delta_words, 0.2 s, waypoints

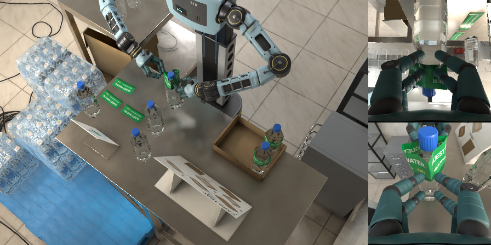R -199 1625 1134, 70 49 -52, -60 0 -80, 15, tips 18 -16 131, 19 16 131, -19 15 131, -19 -16 131. L -101 1634 1063, -65 57 50, -60 1 -80, 16, tips 19 16 131, 19 -16 131, -19 -16 131, -19 16 131. Base. Camera 1840, -4 88 47, 100 5 0

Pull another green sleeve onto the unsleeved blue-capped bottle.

R left 1 down 2 away 1 tipaway 3 tipleft 4t500500500i500500500m500500500r500500500 L right 2 down 6 near 2 tipaway 0t500500500i500500501m500500500r500499501 B500500500
